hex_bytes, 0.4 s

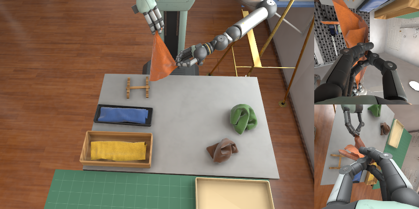R -22 671 822, 41 82 -39, 28 -52 -81, 0, tips 0 2 142, 23 -7 143, 0 15 149, -23 -4 143. L 76 864 800, -90 19 -38, 37 -10 -92, 0, tips 0 4 144, 23 6 143, 0 -9 150, -23 6 143. Base. Camera 1870, -3 84 54, 100 4 0

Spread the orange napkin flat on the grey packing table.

7EB78A8158387EA4CDFFF8008008008008008008008008008008008007E581A71B849915895FFE800800800800800800800800800800800800800800800
